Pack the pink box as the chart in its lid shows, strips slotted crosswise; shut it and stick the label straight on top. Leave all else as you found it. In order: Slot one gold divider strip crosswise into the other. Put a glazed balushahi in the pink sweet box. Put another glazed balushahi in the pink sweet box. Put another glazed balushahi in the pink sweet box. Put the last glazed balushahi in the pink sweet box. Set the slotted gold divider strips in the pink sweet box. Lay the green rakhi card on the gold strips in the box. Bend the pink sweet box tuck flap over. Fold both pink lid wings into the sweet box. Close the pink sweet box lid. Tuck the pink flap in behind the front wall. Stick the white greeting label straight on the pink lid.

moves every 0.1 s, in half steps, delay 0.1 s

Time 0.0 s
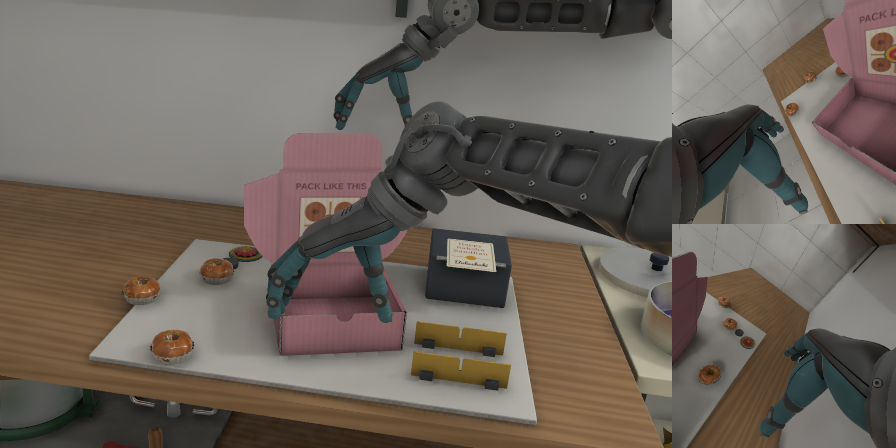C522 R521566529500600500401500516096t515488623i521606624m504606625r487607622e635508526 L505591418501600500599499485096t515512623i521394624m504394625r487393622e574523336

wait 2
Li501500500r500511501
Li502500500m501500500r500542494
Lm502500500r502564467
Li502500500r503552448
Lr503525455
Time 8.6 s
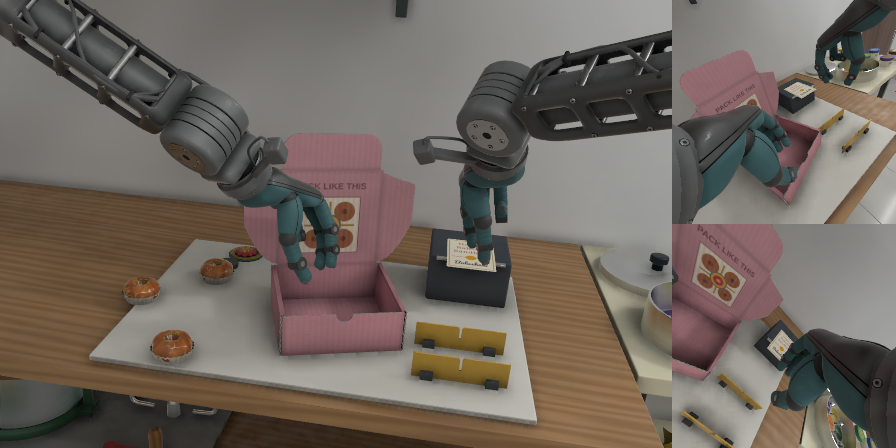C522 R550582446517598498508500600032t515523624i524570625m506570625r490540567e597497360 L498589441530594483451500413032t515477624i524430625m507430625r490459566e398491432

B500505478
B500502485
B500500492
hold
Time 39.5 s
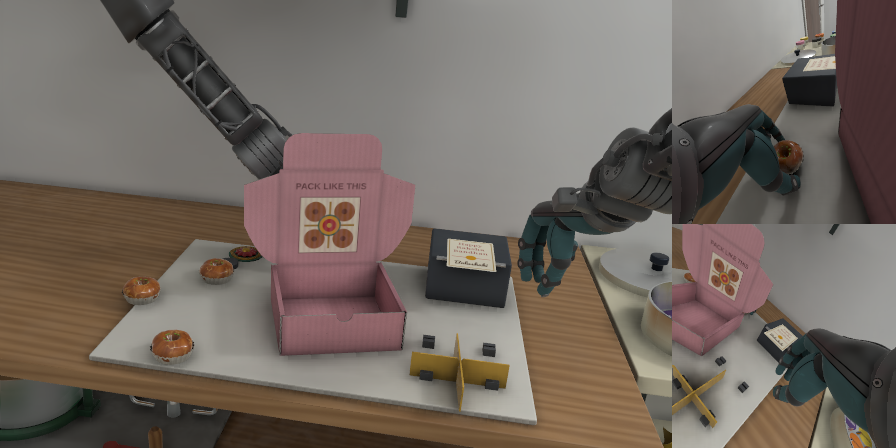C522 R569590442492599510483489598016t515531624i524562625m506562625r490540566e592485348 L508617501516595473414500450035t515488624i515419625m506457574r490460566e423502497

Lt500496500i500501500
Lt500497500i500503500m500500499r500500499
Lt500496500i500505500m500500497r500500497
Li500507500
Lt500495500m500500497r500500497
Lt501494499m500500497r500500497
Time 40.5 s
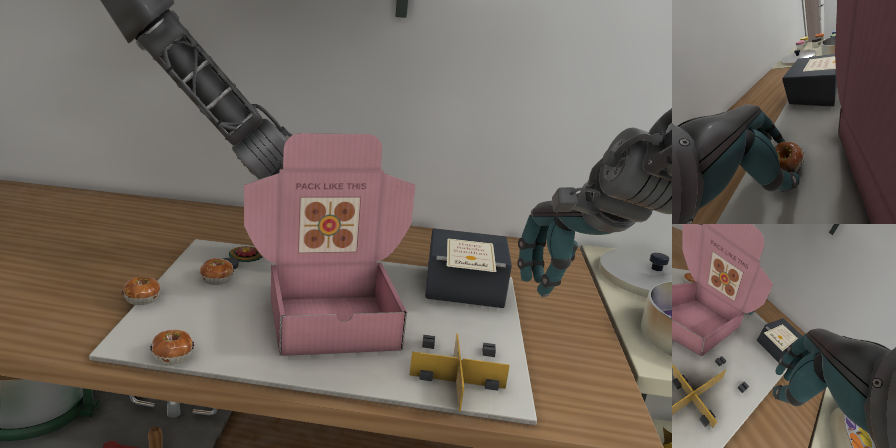C522 R569590442492599510483489598016t515531624i524562625m506562625r490540566e592485348 L508616501516595473414500450030t515485624i515423626m506456568r490460561e423502497

hold
Le496504494
hold
L500500500e496504489
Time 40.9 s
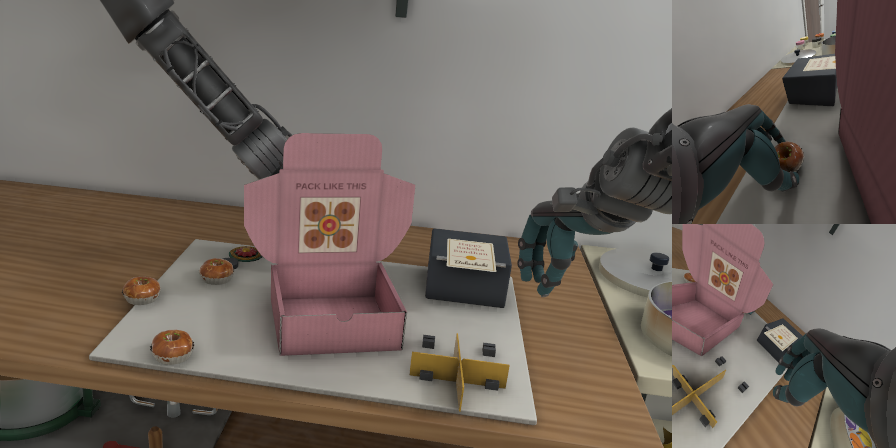C522 R569590442492599510483489598016t515531624i524562625m506562625r490540566e592485348 L508617501516595473414500450029t515484624i516424625m506456567r490459560e423502497

Le498504490
hold
hold
Le497504492
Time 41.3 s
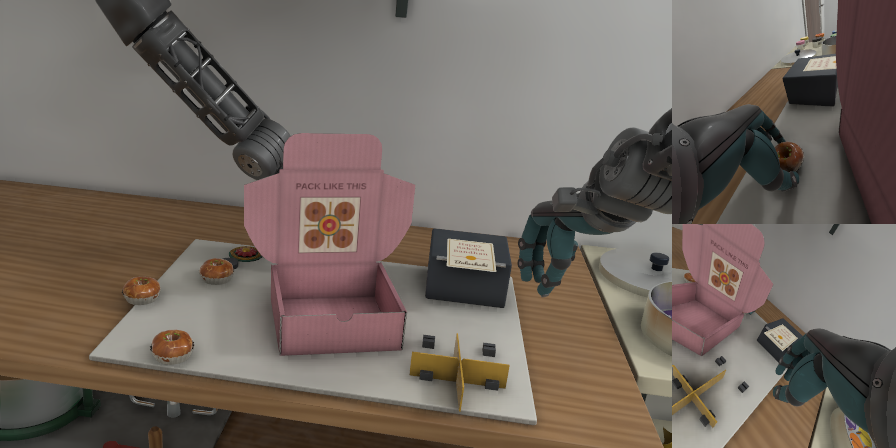C522 R569590442492599510483489598016t515531624i524562625m506562625r490540566e592485348 L508617501516595473414500450029t515484624i516424625m506456567r490459560e422503495

Lt499496500i500505499r500499499
L500498500
Le495504491
hold
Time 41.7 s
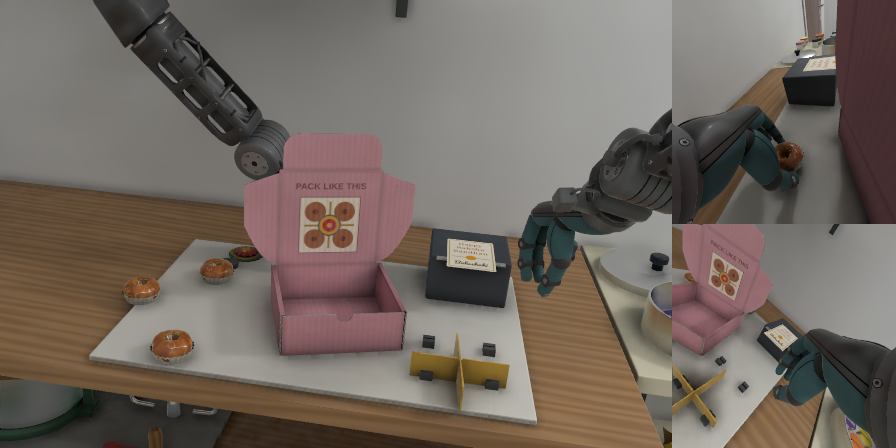C522 R569590442492599510483489598016t515531624i524562625m506562625r490540566e592485348 L508617501516595473414500450029t515484624i515425625m506456567r490458560e422503494

hold
L499500502e497504488
hold
L500468500
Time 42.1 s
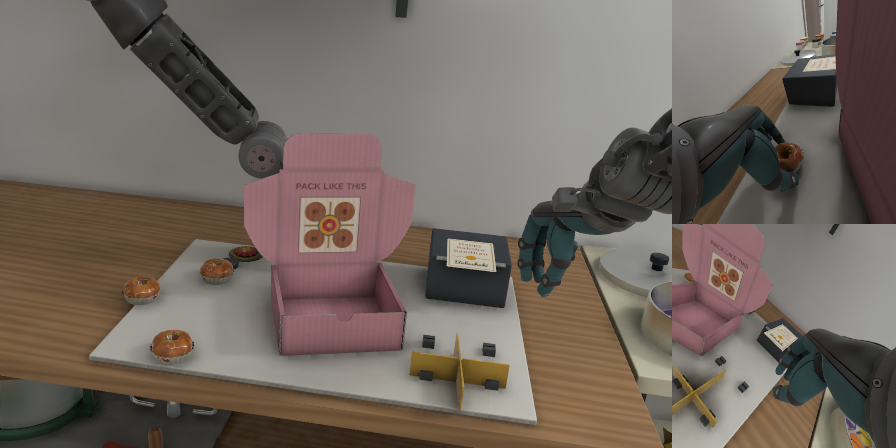C522 R569590442492599510483489598016t515531624i524562625m506562625r490540566e592485348 L508616501516595473414500450029t514484624i515425625m506456567r490458559e421504492

L499422502
L473404496500496500500t501495500i500504500
L441418489500492500500
L412450480500490500500
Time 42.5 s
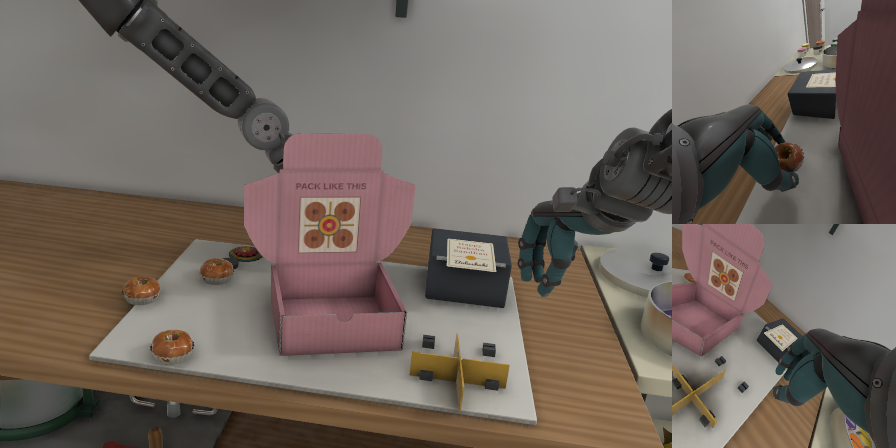C522 R569590442492599510483489598016t515531624i524562625m506562625r490540566e592485348 L507604501516595473414500449028t514484624i515425625m506456567r490458559e412499488

L397478479500488500500
L387496477500486500500
L385502476500486500500
L385502476500488500500
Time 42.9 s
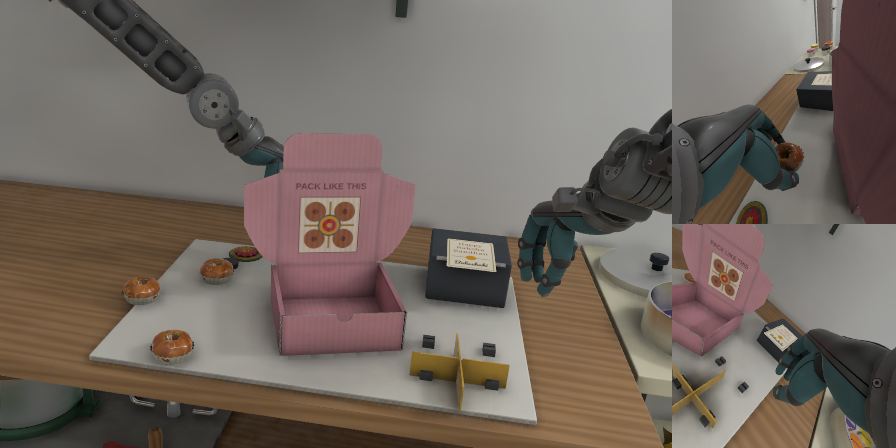C522 R569590442492599510483489598016t515531624i524562625m506562625r490540566e592485348 L487597497518595475419500442028t515484624i515425625m506456567r490458559e398487479

L385502478500488500500
L385502478500486500500
L385502476498486499500
L388500475500486500500
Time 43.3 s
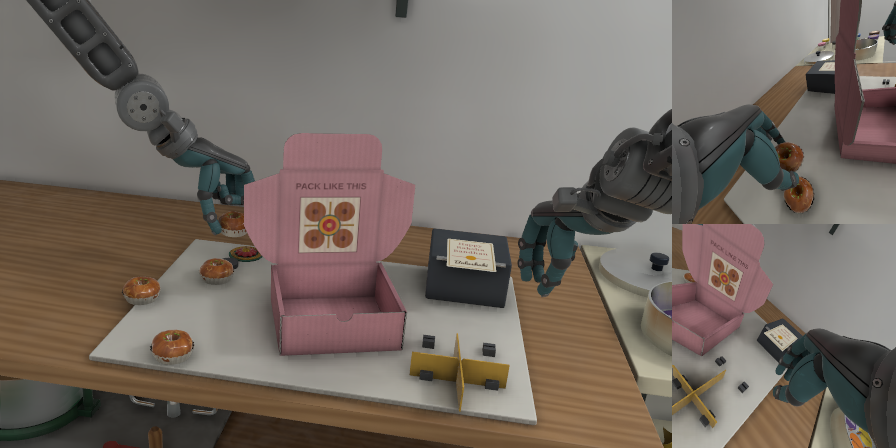C522 R569590442492599510483489598016t515531624i524562625m506562625r490540566e592485348 L463598493520595477424500435028t515484625i515425625m506456567r490458559e391476472

L387500477500486500500
L401502457500486500500
L421502433500488500500
L459502407499490502500e495488491
